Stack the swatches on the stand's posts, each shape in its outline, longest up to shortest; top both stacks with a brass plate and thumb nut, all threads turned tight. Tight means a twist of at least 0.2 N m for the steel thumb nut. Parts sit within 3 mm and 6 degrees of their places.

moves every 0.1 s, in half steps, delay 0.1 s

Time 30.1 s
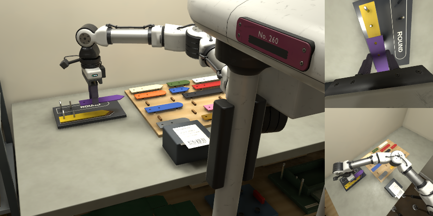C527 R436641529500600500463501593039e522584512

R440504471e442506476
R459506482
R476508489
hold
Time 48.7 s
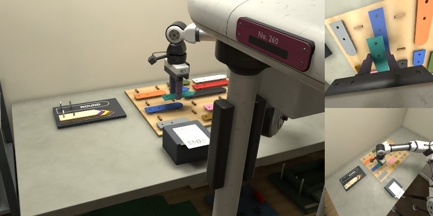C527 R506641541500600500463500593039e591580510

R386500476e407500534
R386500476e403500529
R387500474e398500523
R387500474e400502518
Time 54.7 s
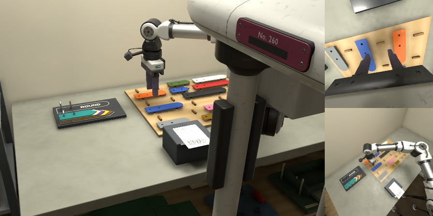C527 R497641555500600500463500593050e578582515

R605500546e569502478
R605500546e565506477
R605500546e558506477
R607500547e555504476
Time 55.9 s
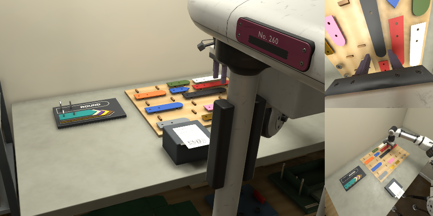C527 R563641584500600500463500593050e605585504

R598506544e502510499
R587514539e497514503
R559520527e494514507
R531522515e498512501
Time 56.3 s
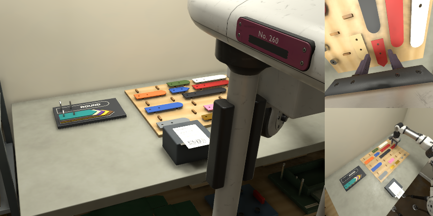C527 R581644591500600500463500593050e605588504

R511514505
hold
hold
hold
R498512501
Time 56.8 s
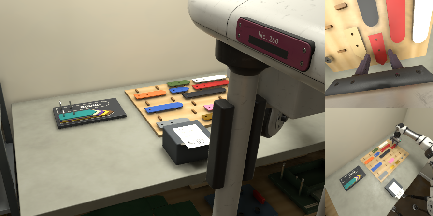C527 R583646592500600500463500593050e605589504

R496524501
R496532499
R498530499500498500500
R500522500
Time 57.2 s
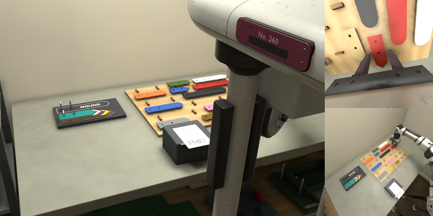C527 R582650592500600500463500593050e605592505

R500514500
hold
hold
R500500500500500500479
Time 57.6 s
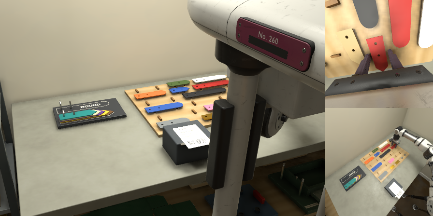C527 R582653592500600500462500593050e605593505

hold
hold
hold
hold
hold
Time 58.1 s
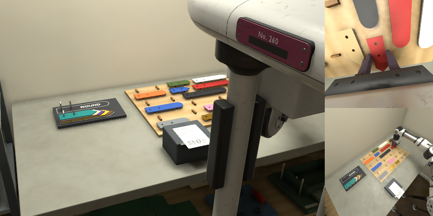C527 R582653592500600500462500593039e605593505

R500498500
R500488500
R498472499
R491454495e498468499
R478442490
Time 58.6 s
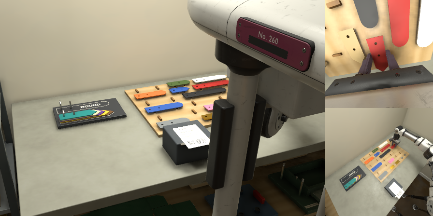C527 R582649592500600500462500593039e605590504

R452454478
R426476467
R407492460e501490498
R400496457e493492504
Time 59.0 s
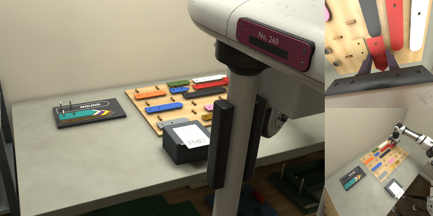C527 R570641587500600500462500593039e606585503

R396500454e488492507
R396502454e483492510
R396500454e478492512
R396500454e470496519
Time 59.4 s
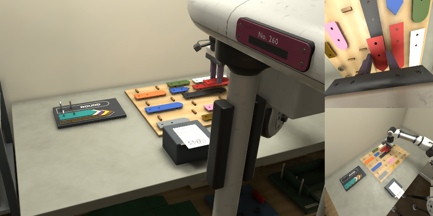C527 R549641577500600500463500593039e602584505

R396500454e468496518
R398500457e461498522
R398500457500502500500e457494521
R398500455e452496522
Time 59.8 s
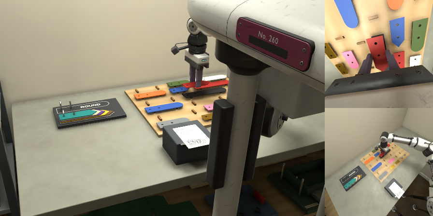C527 R527641568500600500463500593039e594583510

R396500454e448494521
R398498455e442496523
R398498455e438498522
R398500457e434500521
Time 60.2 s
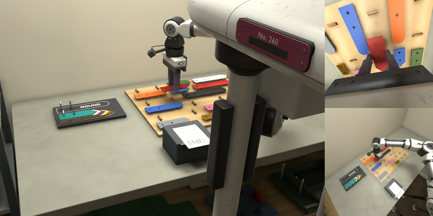C527 R506641559501600500463500593039e582582514

R396500456e428500519
R396500456e425498516
R398500455e421500513
R398500455e418500510
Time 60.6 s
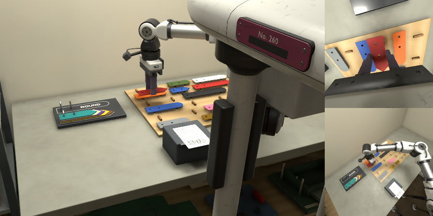C527 R484641550500600500463500593039e567582518

R398500455e415504507
R396500454e412502502
R396500456e409504497
R398500457e407502492
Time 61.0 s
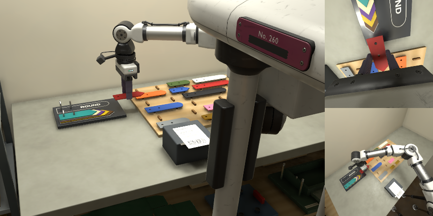C527 R463641540500600500463500593039e548582518

R398500457e408502487
R398500457e403504481
R398500455e405504475
R404502457e406506472
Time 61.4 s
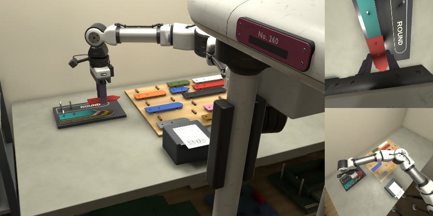C527 R442641531500600500463500593039e528583514

R419502465
R435504471
R455506481
R474508491
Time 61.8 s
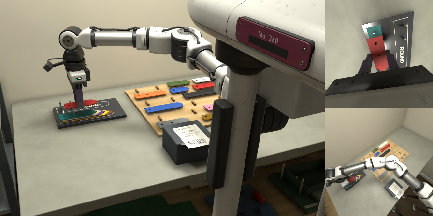C527 R426642524500600500463501593039e514585509

R488506497
hold
hold
hold
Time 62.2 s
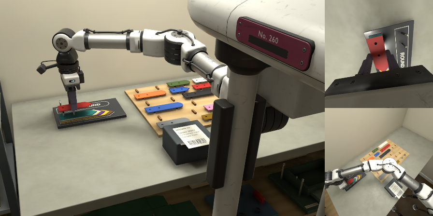C527 R424643523500600500463500593039e513586508

R500502500500502500500
R500506500
R500508500
R500510500
R500510500
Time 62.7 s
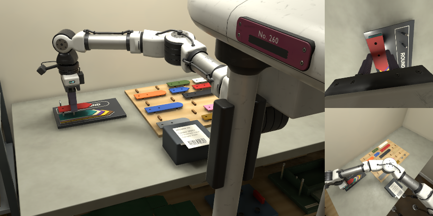C527 R424644523500600500464500593039e513586508

R500512500
R500510500
R500510500
R500510500
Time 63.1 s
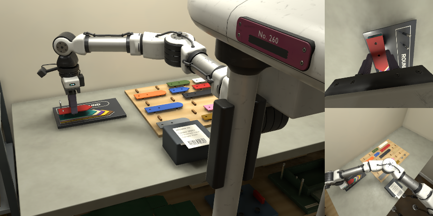C527 R424646523500600500464500593039e513588509

R500510500
R500510500
R500510500
R500510500e498498499
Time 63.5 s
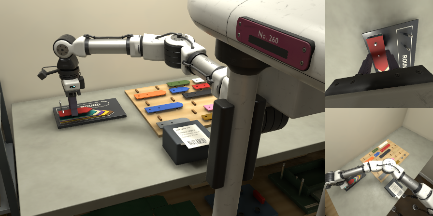C527 R424649523500600500464500593039e513589509

R500510500
R500506500500500500511
R500504500
hold
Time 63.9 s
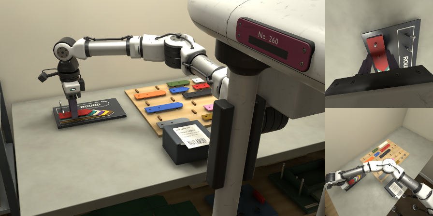C527 R424650523500600500464500593039e513589509

hold
hold
hold
hold
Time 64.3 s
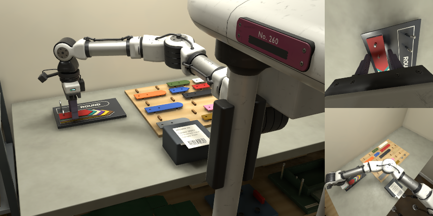C527 R424650523500600500464500593050e513589509

hold
R500488500
R504474501
R517458505
R534456512
R562468522e564474524
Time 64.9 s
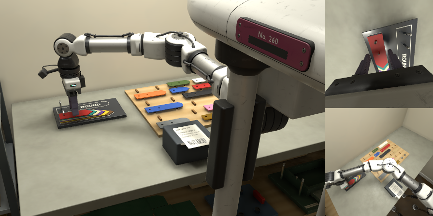C527 R426644524500600500464500593050e516585510

R587486529e589478531
R605496534e603488533
R607500534e605494527
R607500534e602494520
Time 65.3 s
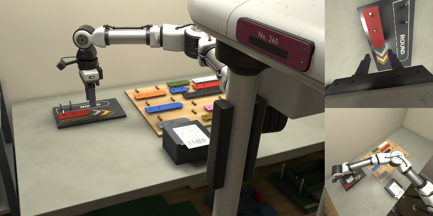C527 R444641530500600500464500593050e536582516

R605500534e600496514
R607500534e600496507
R606500536e595496502
R606500536e597498496
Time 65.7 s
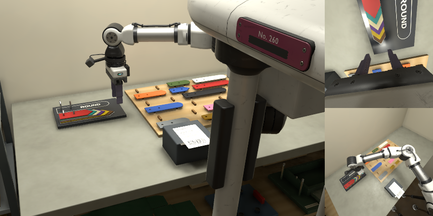C527 R466641537500600500464499593050e557581518

R607500534e594498491
R607500534e591498486
R605500534e586498483
R605500534e585502478
